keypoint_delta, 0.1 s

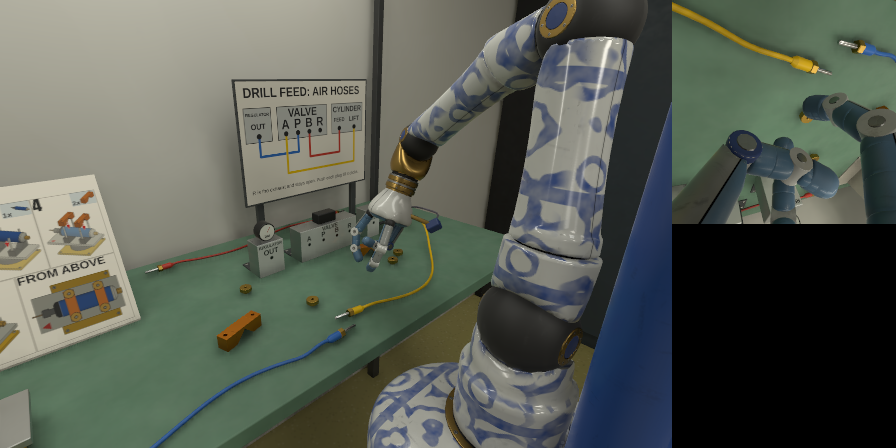R 66 333 648, -36 91 -18, -81 -41 -42, 36, tips 0 29 102, 22 12 147, -22 12 146. Base. Camera 1277, 0 36 93, 100 1 0

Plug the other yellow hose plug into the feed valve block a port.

R483520470499499492511502489t500500500i500500499m500500499 B500500500
